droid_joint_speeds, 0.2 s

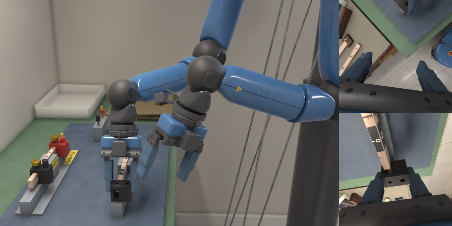R joints -31 18 71 14 -75 -46, 495 96 92, 9 33 -94, -97 25 0, 50. L joints 0 -15 125 0 -88 107, 416 217 189, 38 0 -93, -88 -30 -36, 94. Torso joints 817. Base. Camera 562 908 597, -21 -91 -36, -98 22 0

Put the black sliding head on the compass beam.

[0.03, -0.04, 0.03, 0.01, 0.01, -0.03, 0.58, 0.00, 0.00, 0.00, 0.00, 0.00, 0.00, 0.00, 0.000, 0.000, 0.000, 0.00]
